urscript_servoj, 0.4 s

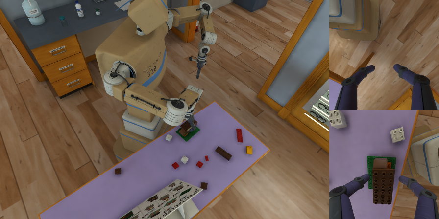R joints 87 9 -109 97 -71 -7 22, 340 -111 795, 0 0 -100, -91 41 0, 65, tips 0 -41 142, 0 41 142. L joints 85 59 -107 124 -73 -15 71, 280 344 807, 0 0 -100, -13 99 0, 43, tips 0 31 146, 0 -29 147. Torso joints 488. Base. Camera 464 -783 1861, -22 56 -80, 92 39 2
servoj([1.5146, 0.1536, -1.8975, 1.6876, -1.2435, -0.1229, 0.3775]) # right
rq_move(123) # right
set_thumb([0.000, -0.041, 0.142]) # right
set_index([0.000, 0.041, 0.142]) # right
servoj([1.4874, 1.0310, -1.8645, 2.1711, -1.2724, -0.2644, 1.2350]) # left
rq_move(167) # left
set_thumb([0.000, 0.031, 0.146]) # left
set_index([0.000, -0.029, 0.147]) # left
set_torso([0.488])
set_base([0.000, 0.000, 0.0000])

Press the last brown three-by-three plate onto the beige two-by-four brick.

servoj([1.5690, 0.1523, -1.9141, 1.7254, -1.2320, -0.0831, 0.4140]) # right
set_index([0.000, 0.040, 0.141]) # right
rq_move(166) # left
set_index([0.000, -0.030, 0.147]) # left
set_base([0.000, 0.000, -0.0003])
